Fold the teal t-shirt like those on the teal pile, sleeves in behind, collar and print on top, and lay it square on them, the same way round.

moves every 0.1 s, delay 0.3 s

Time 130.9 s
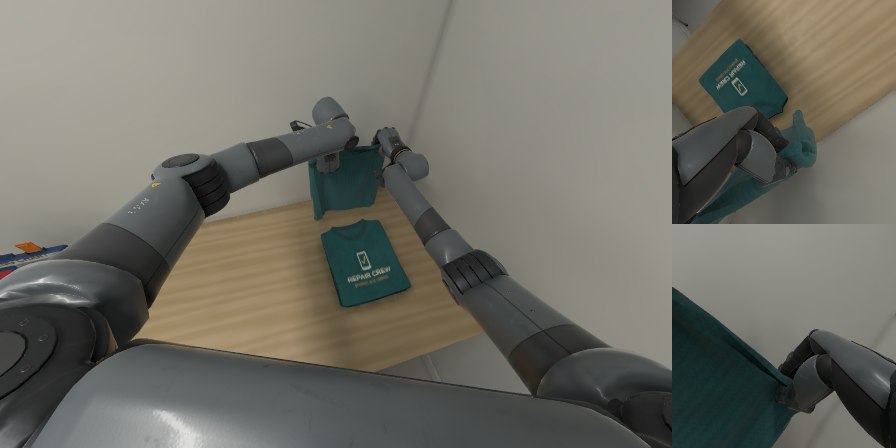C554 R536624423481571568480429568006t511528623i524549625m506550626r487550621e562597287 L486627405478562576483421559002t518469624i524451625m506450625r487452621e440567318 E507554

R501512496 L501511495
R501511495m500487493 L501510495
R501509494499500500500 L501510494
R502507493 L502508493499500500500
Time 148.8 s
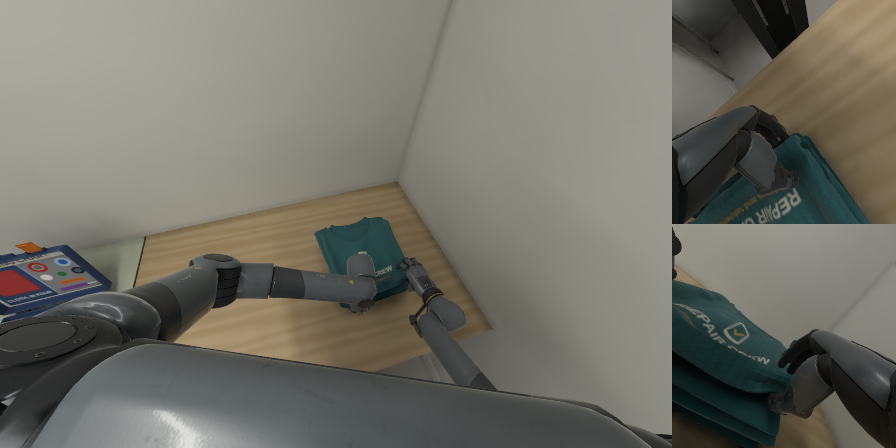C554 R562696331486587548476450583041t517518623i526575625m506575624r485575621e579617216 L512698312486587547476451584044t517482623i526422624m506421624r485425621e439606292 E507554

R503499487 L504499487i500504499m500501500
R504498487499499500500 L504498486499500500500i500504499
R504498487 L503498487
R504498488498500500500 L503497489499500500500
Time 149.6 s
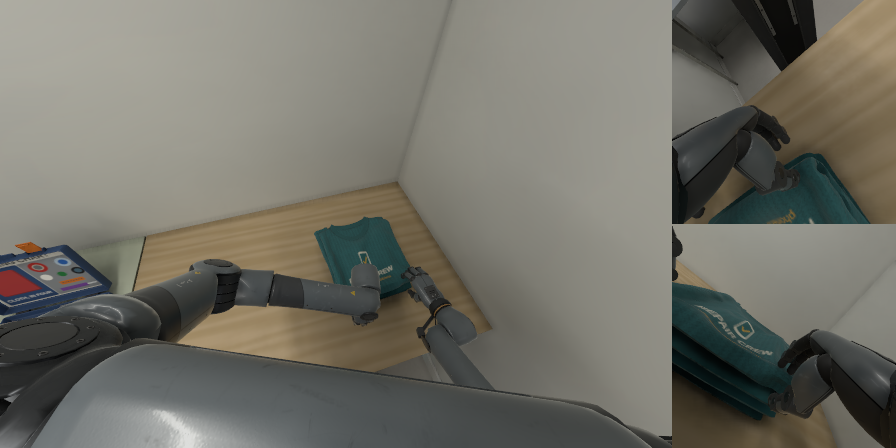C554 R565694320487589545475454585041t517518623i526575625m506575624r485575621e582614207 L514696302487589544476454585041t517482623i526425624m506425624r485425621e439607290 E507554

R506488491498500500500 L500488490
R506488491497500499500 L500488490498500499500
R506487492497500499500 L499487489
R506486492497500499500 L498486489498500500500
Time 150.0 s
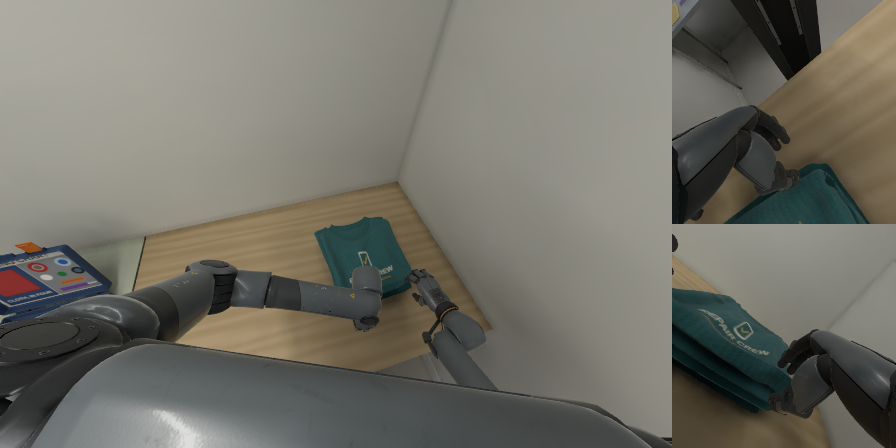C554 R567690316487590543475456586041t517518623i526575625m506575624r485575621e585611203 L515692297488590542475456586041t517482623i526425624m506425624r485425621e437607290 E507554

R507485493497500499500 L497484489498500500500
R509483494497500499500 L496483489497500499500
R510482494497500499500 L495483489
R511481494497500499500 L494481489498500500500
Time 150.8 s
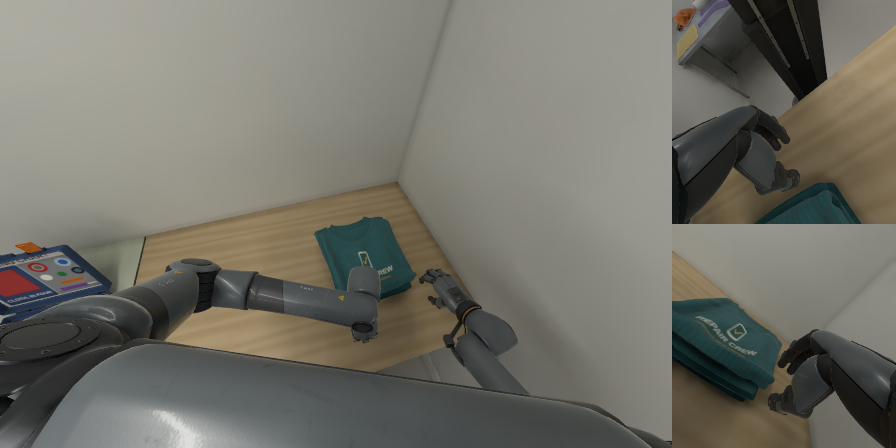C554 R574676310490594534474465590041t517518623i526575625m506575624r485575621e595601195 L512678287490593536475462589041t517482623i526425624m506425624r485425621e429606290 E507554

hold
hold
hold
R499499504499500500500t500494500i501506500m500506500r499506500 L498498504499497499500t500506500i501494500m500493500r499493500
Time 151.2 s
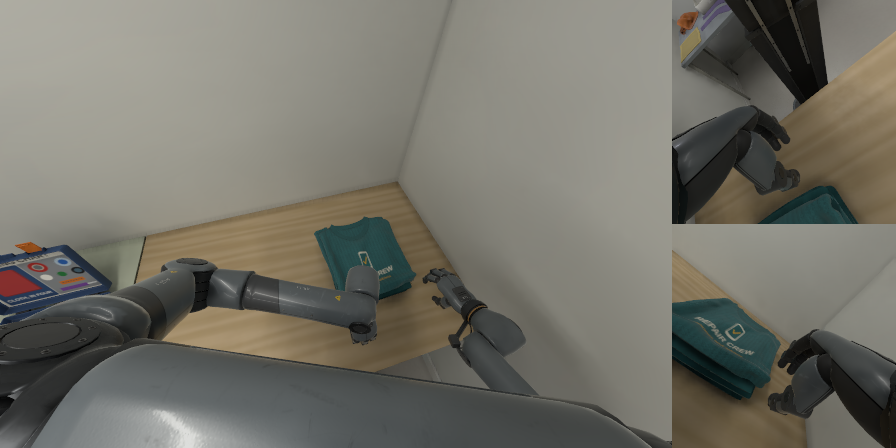C554 R576674309491594533474466590041t517518623i526575625m506575624r485575621e598598194 L511676286489593536474463589041t517482623i526425624m506425624r485425621e428605290 E507554

R499497509t500489500i501511500m500512500r499512500 L495497509499495498500t500512500i501488500m500488500r499488500
R499496512499500500500t500484500i502516500m500516500r499515500 L492497512499494498500t500517500i502483500m500483500r499484500
R499496514498501500500r499512500 L490496513499493498500t500518500i502482500m500482500r499484500
R498495516498501499500t500492500 L489495515498491497500t500518500i502483500m500482500r498483500
R498494517498501499500 L488495517498490497500t500515498i501487499m500485500r499485500
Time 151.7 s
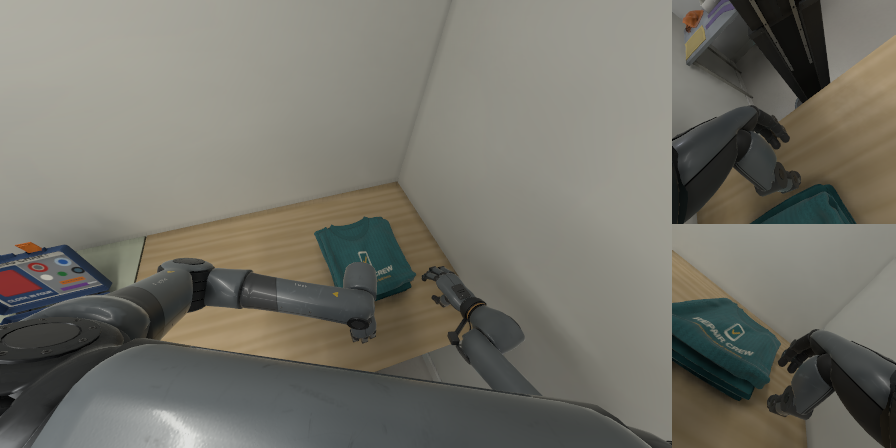C554 R575674311491594532474466590051t517514623i527580625m506581624r484581621e598598196 L511675288489593535470464588051t517487623i527419624m506419624r484419621e426605290 E507554

R498493519498501499500 L487494519498489497500
R498493520497501500500 L486493520498489496500i500497499
R498493522497501500500 L485493521498488496500
R499493524497501499500 L484493522498487496500t500501500r500499500
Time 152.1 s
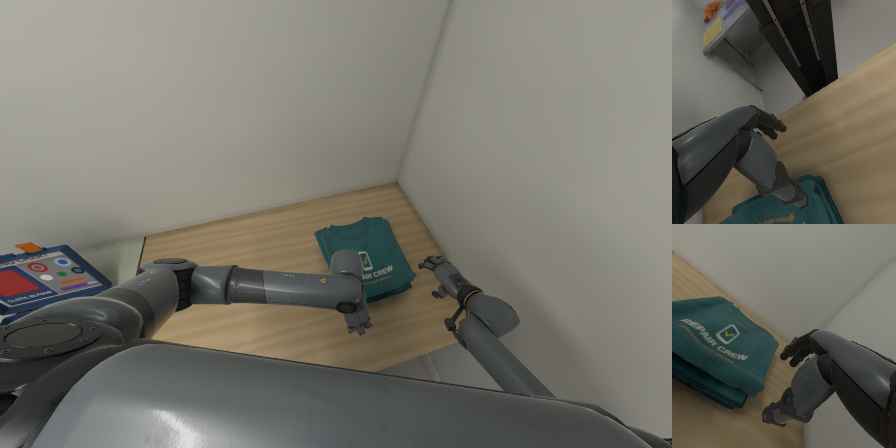C554 R575672318492595530475469592075t517501623i528592625m506592624r483592621e600600201 L506673295489594531458467585096t517509623i529396624m506397625r482398621e419603289 E507554

R498492524497501499500 L483493524498487496500
R498491525497501499500 L483492524498486495500
R498491526497501499500 L483492525498486495500
R498492527497501499500 L482492525498486495500
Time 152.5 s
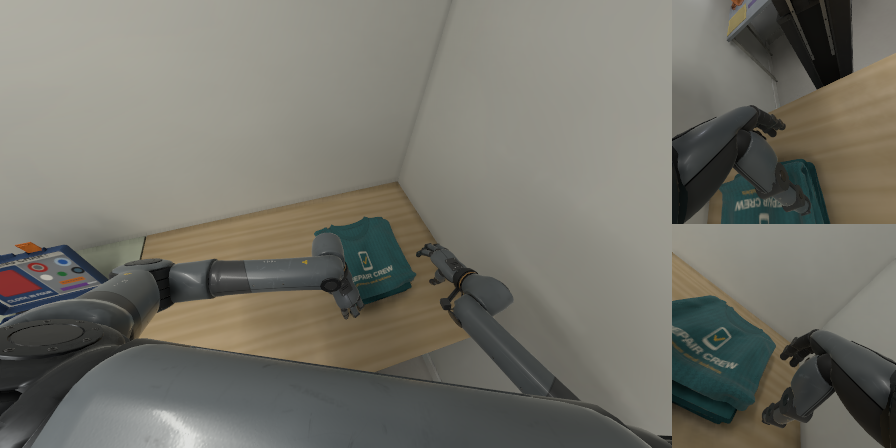C554 R574669327493596525476474593075t517501624i528592625m506592624r483592621e602602210 L499670304489596526441473576096t517513622i529394623m506393625r482393621e411600286 E507554

R498492527497501500500 L481491526497485495500
R498491528497501500500 L481491527497484495500
R497491528497501499500 L481492527497484496500
R498491528497501499500 L481492527497485496500
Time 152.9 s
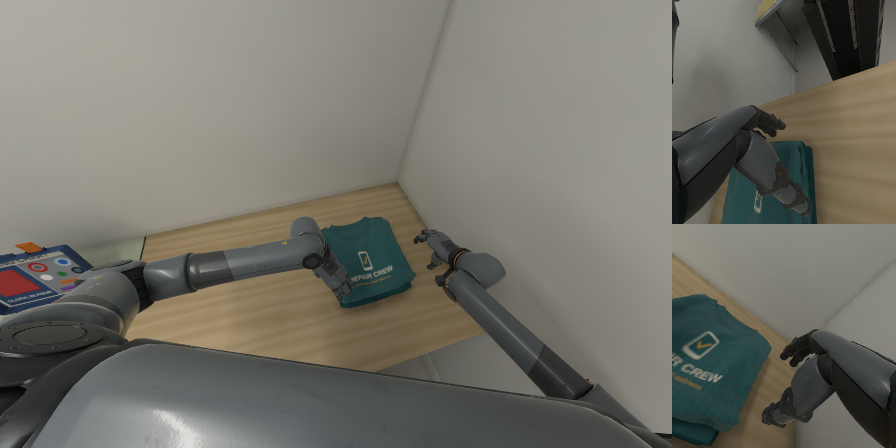C554 R574666339495598521477478595075t517501624i528592625m506592624r483592621e604603222 L492667314491598520424480562096t517513622i529394623m506393625r482393621e403596284 E507554

R498491527497501499500 L481491526498485495500
R497491527496501499500 L480491526498485495500
R497490527496502499500 L481491526498485495500
R498491527497502499500 L481492526497485495500
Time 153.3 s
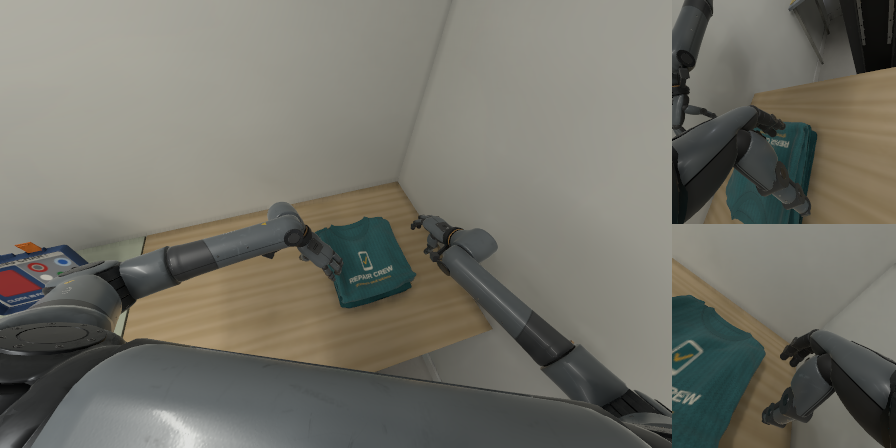C554 R573662351496599516478483596075t517501624i528592625m506592624r483592621e604603235 L484663326494599514410489543096t517513622i529394623m506393625r482393621e398592281 E507554

R498492526497501499500 L483492524497486495500
R498492526497501499500 L483492524498486496500
R499492525498501499500 L483493523498486496500
R498492523498501500500 L484493522498487496500
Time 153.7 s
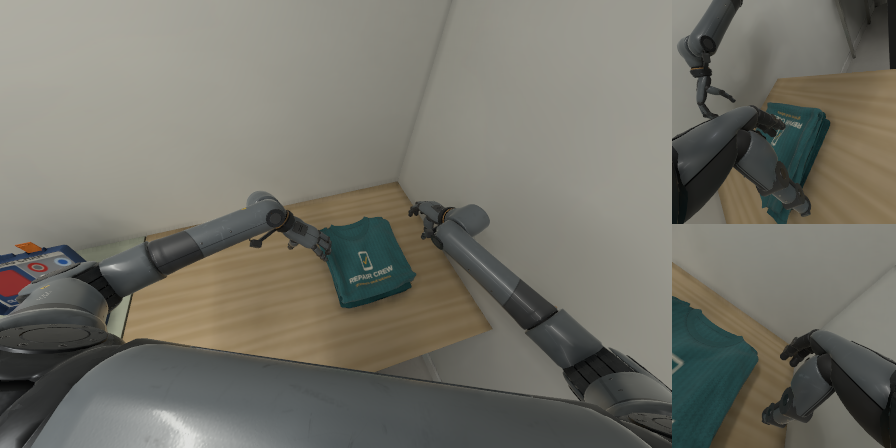C554 R572658363497599511480489597075t517501624i528592625m506592624r483592621e602602249 L476660338499600509402497521096t517513622i529394623m506393625r482393621e394590279 E507554

R498492522497501500500 L484493521498488496500
R498493521497501499500 L485493519498488496500
R499494520498501499500 L487494518498489496500
R499494518 L488495517499490497500
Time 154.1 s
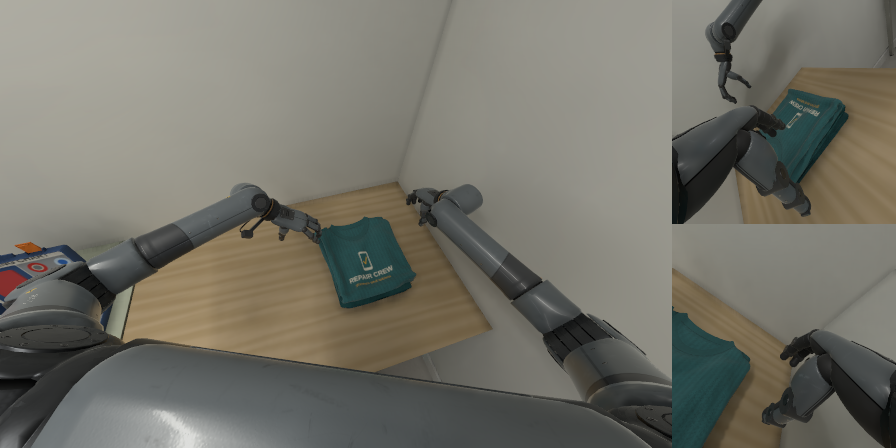C554 R571655374498600506482494598075t517501624i528592625m506592624r483592621e599600260 L469656348504600506400504500096t517513622i529394623m506393625r482393621e393589278 E507554

R499494516499501499500 L489495515499491497500
R499495513498501499500 L490495513499493498500
R499496511 L491496511499494498500
R500497510499500500500 L494496509499494498500
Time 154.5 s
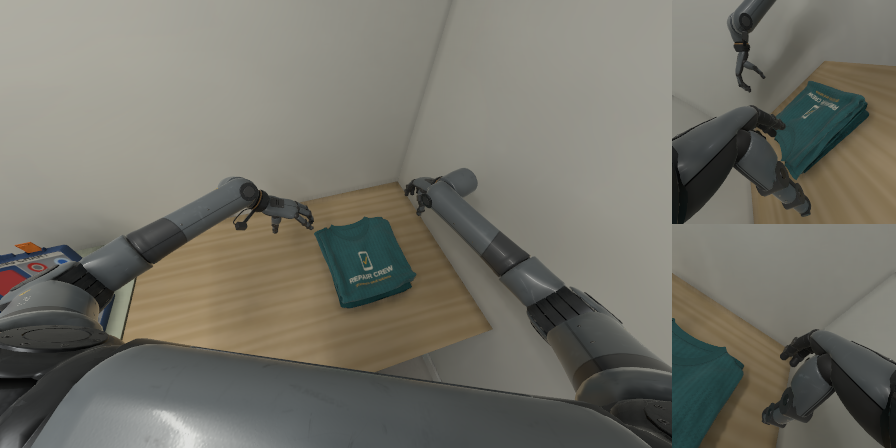C554 R571652382499600503483497598075t517501624i528592625m506592624r483592621e595597270 L463654356509600504402509483096t517513622i529394623m506393625r482393621e392588278 E507554

R499498506 L497498505
hold
L500500499
hold
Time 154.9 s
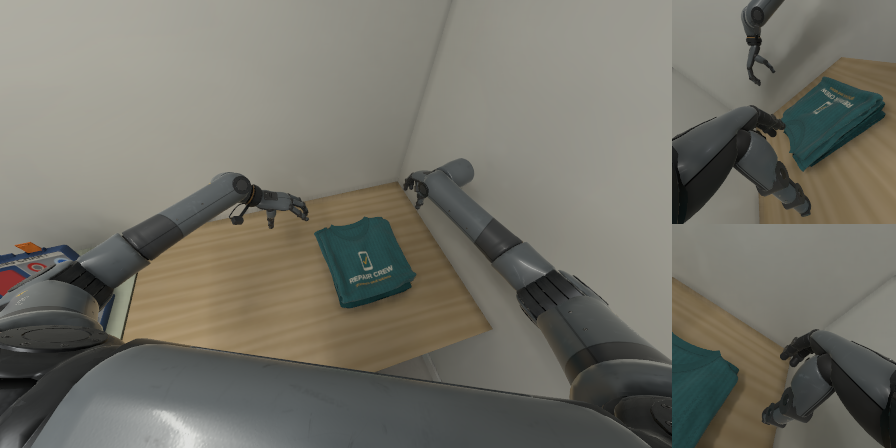C554 R570651388500600500484500599075t517501624i528592625m506592624r483592621e592594276 L459652361512599503405512473096t517513622i529394623m506393625r482393621e392588278 E507554

hold
hold
R500501500 L500501500
R500505500e502504500 L500505500e499502502
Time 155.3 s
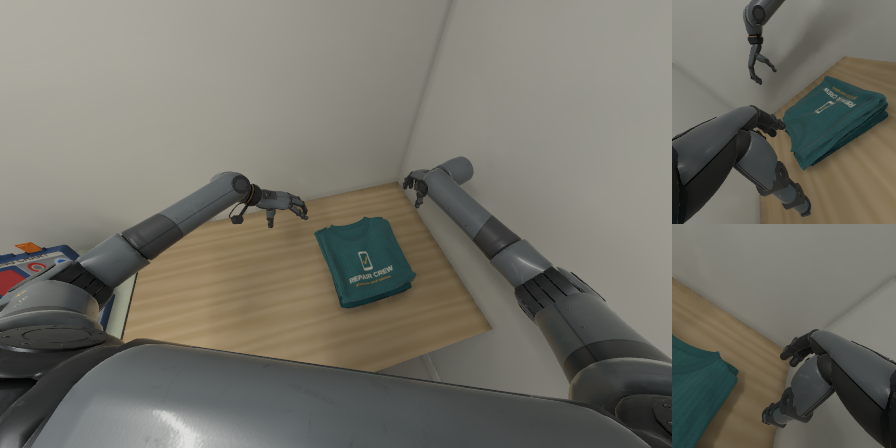C554 R570650388500600500484500599075t517501624i528592625m506592624r483592621e591594277 L459652361512599503405512472096t517513622i529394623m506393625r482393621e392588278 E507554

R500511500e502510500 L500511500e498509502
R501516500e501517500 L500517500e499516500
R500521500e499520500 L500521500e500520500
R500526500e498522500 L500525500e502522500
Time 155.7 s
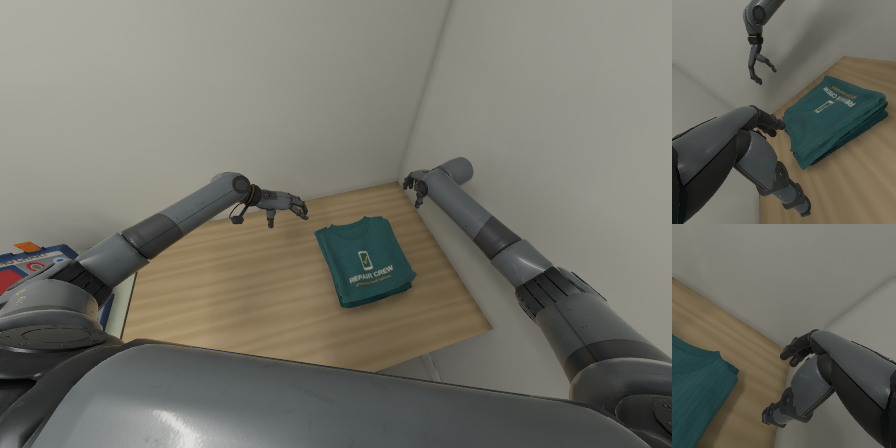C554 R570651388500600500484500599075t517501624i528592625m506592624r483592621e592593277 L459652362512599503405512472096t517513622i529394623m506393625r482393621e392587279 E507554

R500525500e498521500 L500525500e502522500
R500520500e500519500 L500520500e500520500
R500518500e501519500 L500518500e500519500
R500518500e500520500 L500519500e500520500
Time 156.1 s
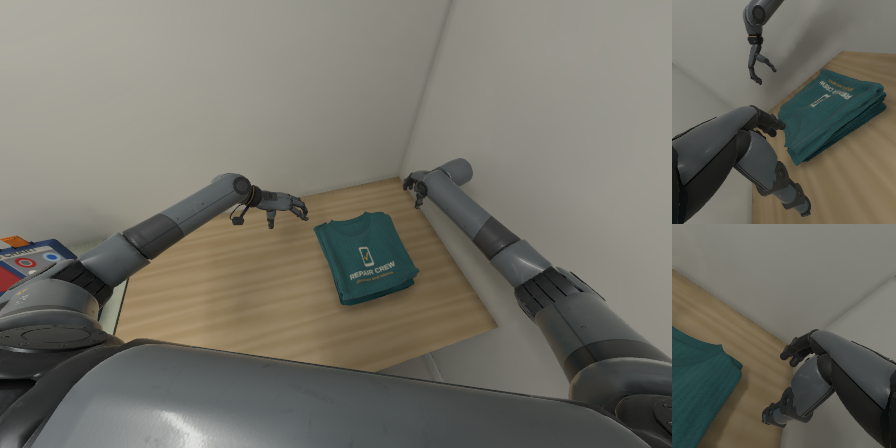C554 R570652388500600500484500599075t517501624i528592625m506592624r483592621e591593277 L459654361512599503405512472096t517513622i529394623m506393625r482393621e392586279 E507554

R500520500e500521500 L500520500e500520500
R500521500e500521500 L500521500e500521500
R500519500e501520500 L500519500e500520500
R500519500e501520500 L500519500e500520500
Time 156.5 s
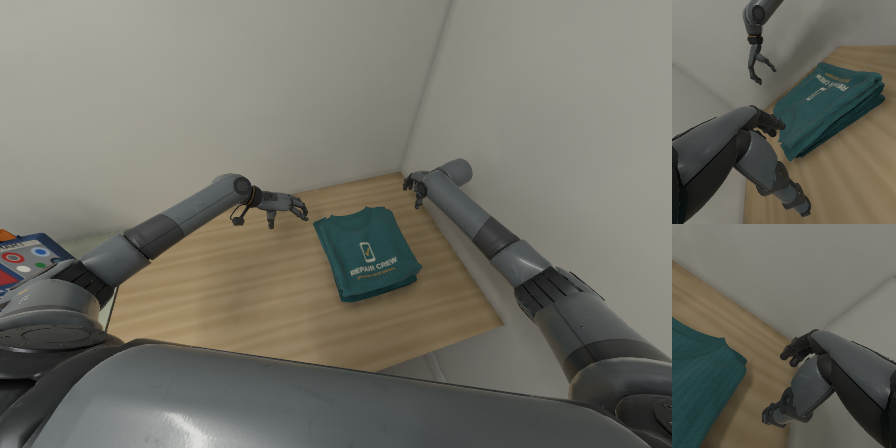C554 R570652388500600500484500599075t517501624i528592625m506592624r483592621e591593277 L459654362512599503405512472096t517513622i529394623m506393625r482393621e392587279 E507554

R500520499e500521500 L500519500e500520500
R500520499e500521500 L500520500e500520500
R500520500e500520500 L500520500e500520500
R500520500e500520500 L500520500e500520499
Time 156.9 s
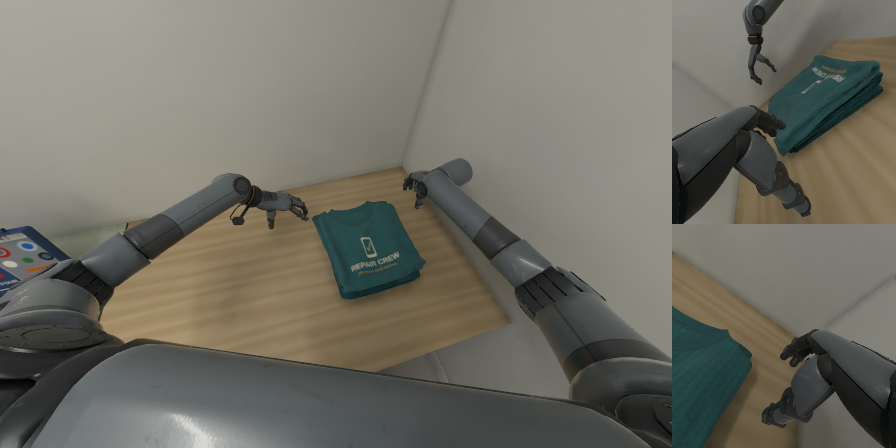C554 R570652388500600500484500599075t517501624i528592625m506592624r483592621e591593277 L459653362512599503405512472096t517513622i529394623m506393625r482393621e392586279 E507554

R500520500e500520500 L500520500e500520499
R500520500e500520500 L500520499e500520500
R500518500e501520500 L500519499e499519500
R500514500e502519500 L500515500e498518500
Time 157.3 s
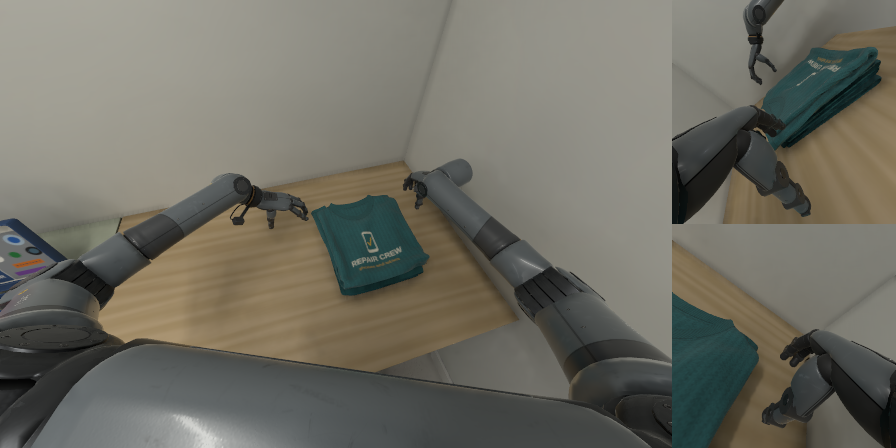C554 R570652388500600500484500599075t517501624i528592625m506592624r483592621e591593277 L459654362512599503405512472096t517513622i529394623m506393625r482393621e392587279 E507554

R500508500e502513500 L500508500e498513500
hold
hold
hold
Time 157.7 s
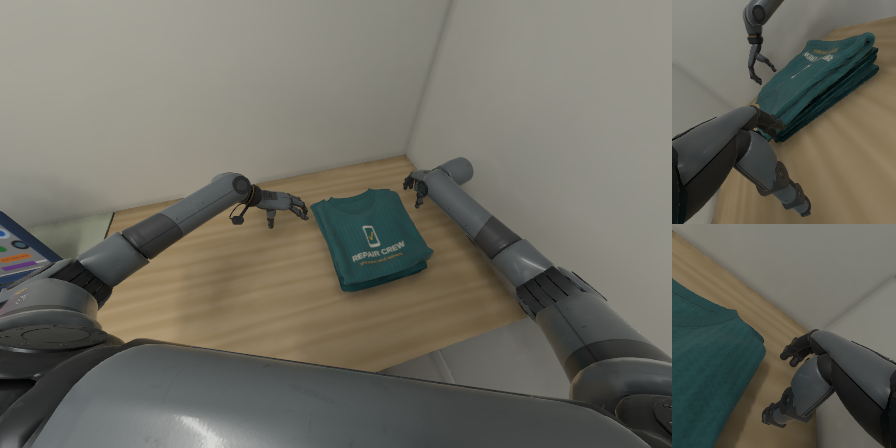C554 R570650388500600500484500599075t517501624i528592625m506592624r483592621e592593277 L459652362512599503405512472096t517513622i529394623m506393625r482393621e392586279 E507554

hold
hold
R500502500 L500502500
R500503499 L500503500
R499505499 L500505500
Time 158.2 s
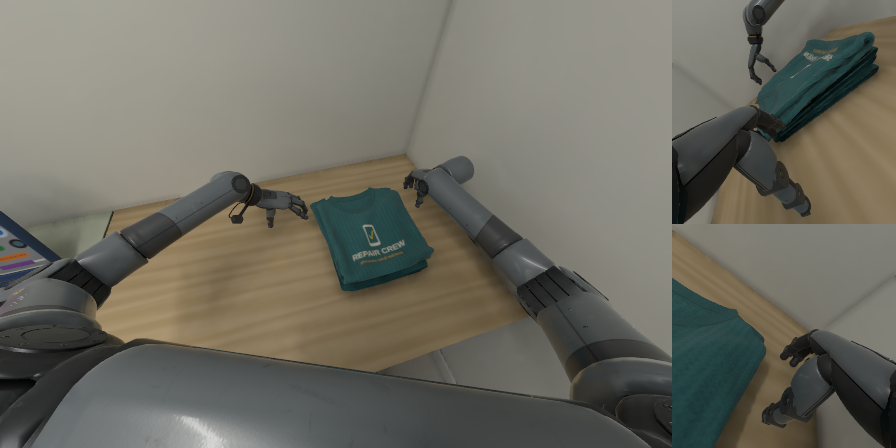C554 R570650388500600500484500599075t517501624i528592625m506592624r483592621e592593277 L459652362512599504405512472096t517513622i529394623m506393625r482393621e392587279 E507554

R499505500 L500506500
R499505500 L500506500
R499505500 L500506500
R499505499 L501505500
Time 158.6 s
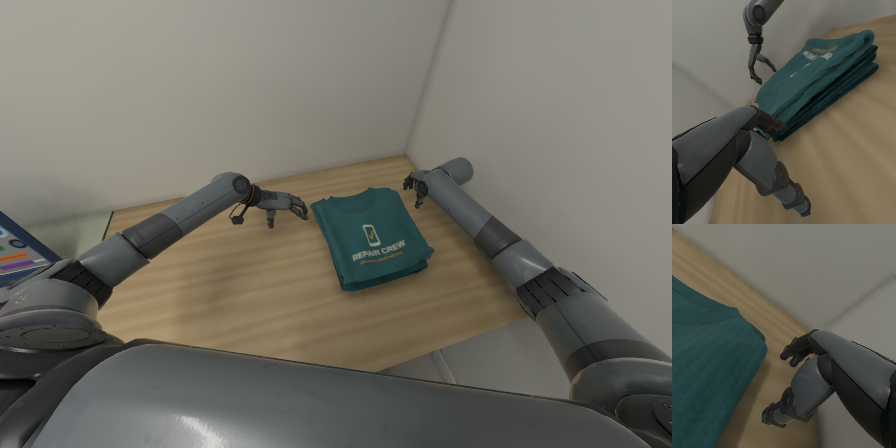C554 R570651388500600500484500599075t517501624i528592625m506592624r483592621e591594277 L459653362512599503405512472096t517513622i529394623m506393625r482393621e392587279 E507554

R499505499 L501505500
R499505499 L501505501
R499505499 L501506501
R499505499 L502506500
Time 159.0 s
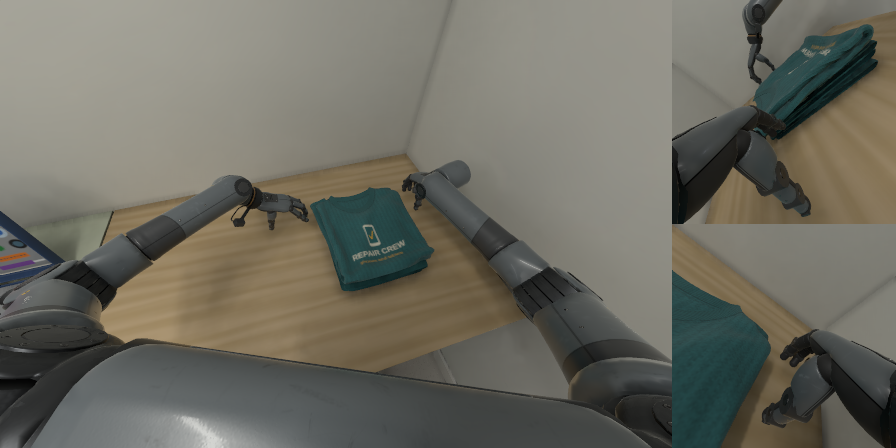C554 R570653388500600500484500599075t517501624i528592625m506592624r483592621e591594277 L459655361512599503405512472096t517513622i529394623m506393625r482393621e393588279 E507554

R498505499 L502505500
R497505499 L502505500
R497504499 L503504501
R496503499500501499500 L503504501
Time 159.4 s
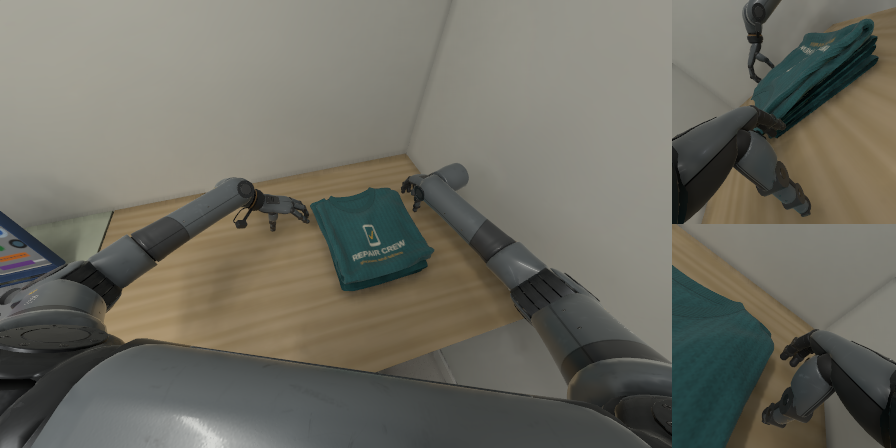C554 R569656388500600500484500599075t517501624i528592625m506592624r483592621e590595277 L459658362512599503405512472096t517513622i529394623m506393625r482393621e394590279 E507554

R496502499 L504502502
R495502498500500500500 L505501502
R495501498 L505501502
R494501498 L505501501
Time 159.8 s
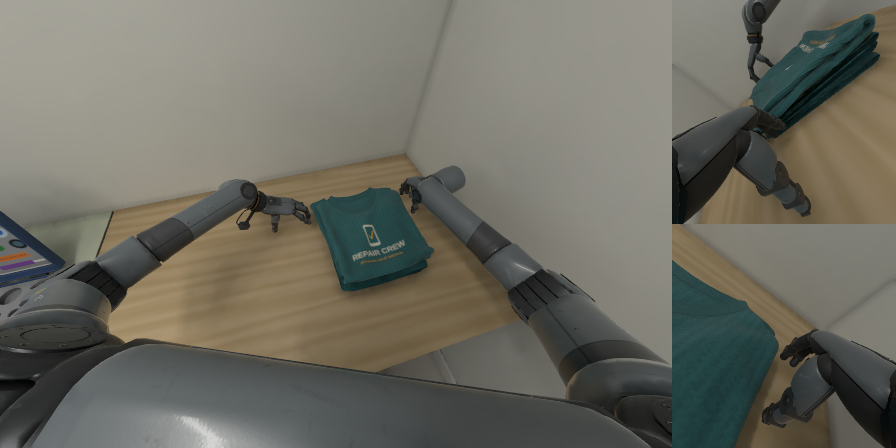C554 R568657387500600500484500599075t517501624i528592625m506592624r483592621e589596277 L461660362512599503405512472096t517513622i529394623m506393625r482393621e395591280 E507554

R494500498 L506500501
R495500498 L506500501
R495500498 L505500501
R495500498 L505500502
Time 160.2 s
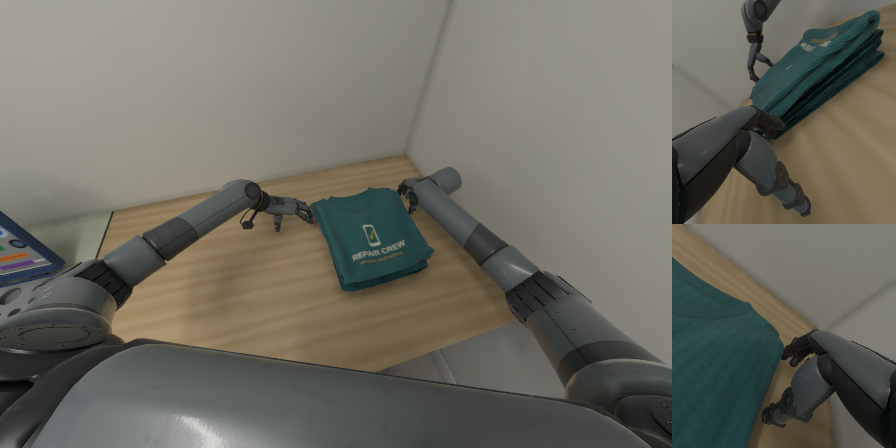C554 R566658387500600500484500599075t517501624i528592625m506592624r483592621e588597276 L463660363512599503405512472096t517513622i529394623m506393625r482393621e397591281 E507554

R494500498 L505500502
R494500498 L506500502
R495500498 L505500501
R497500498 L504500501
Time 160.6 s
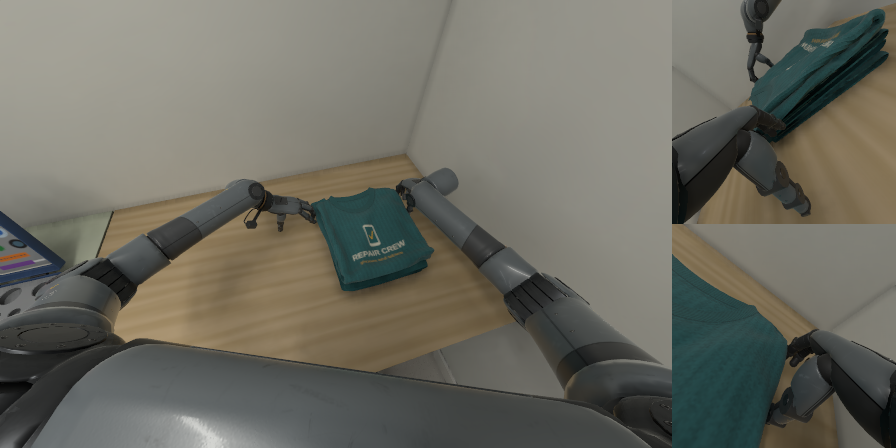C554 R563658386500600500484500599075t517501624i528592625m506592624r483592621e588597276 L465660364512599503405512472096t517513622i529394623m506393625r482393621e398592282 E507554

R497500499 L504500501
R497500499 L504500501
R498500499 L503500501
R498500499 L503500501
